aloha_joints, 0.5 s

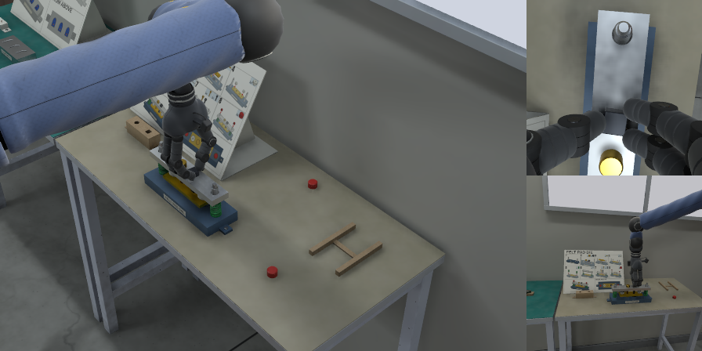R joints 99 38 -121 97 -69 2 -9, 776 -296 120, -2 -9 -100, -92 39 -2, 15, tips 0 -19 176, 15 17 178, -15 19 178. Torso joints 809. Base. Camera -422 -1036 1221, 71 33 -63, 42 -91 0
[1.724, 0.658, -2.114, 1.690, -1.204, 0.031, -0.159, 0.10, 0.000, -0.019, 0.176, 0.015, 0.017, 0.178, -0.015, 0.019, 0.178, 0.809, 0.000, 0.000, 0.000]

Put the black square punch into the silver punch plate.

[1.723, 0.658, -2.113, 1.689, -1.202, 0.031, -0.159, 0.17, 0.000, -0.024, 0.176, 0.015, 0.022, 0.178, -0.015, 0.024, 0.178, 0.809, 0.000, 0.000, 0.000]
